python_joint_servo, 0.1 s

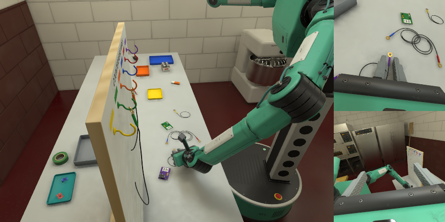R joints 80 29 -12 124 -69 69 16, 346 -81 837, -1 100 -7, 100 1 0, 110. L joints 58 60 -116 69 20 36 -138, 559 421 15, 47 -67 -57, -81 -58 2, 16. Torso joints 803. Base. Camera 499 1070 727, 13 -79 -59, -99 -16 -1
right.servo_j([1.399, 0.501, -0.212, 2.156, -1.208, 1.205, 0.276])
right.gripper.move(0.110)
left.servo_j([1.013, 1.039, -2.022, 1.206, 0.347, 0.626, -2.404])
left.gripper.move(0.016)
torso.move(0.803)
base.move(0.000, 0.000, 0.000)

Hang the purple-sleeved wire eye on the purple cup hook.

right.servo_j([1.400, 0.500, -0.213, 2.152, -1.208, 1.206, 0.274])
left.servo_j([1.013, 1.032, -2.031, 1.201, 0.359, 0.629, -2.412])
left.gripper.move(0.000)
torso.move(0.802)
